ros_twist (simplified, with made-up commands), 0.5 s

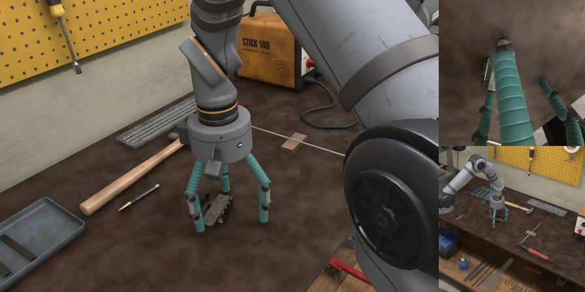R 520 -248 871, 0 0 -100, -23 -97 0, 115. Camera 151 124 1346, 60 -59 -53, -74 -66 -10

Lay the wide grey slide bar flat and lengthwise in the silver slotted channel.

twist: {linear: {x: 0.000, y: 0.000, z: 0.112}, angular: {x: 0.00, y: 0.00, z: 0.00}}
gripper: {position: 0.115}
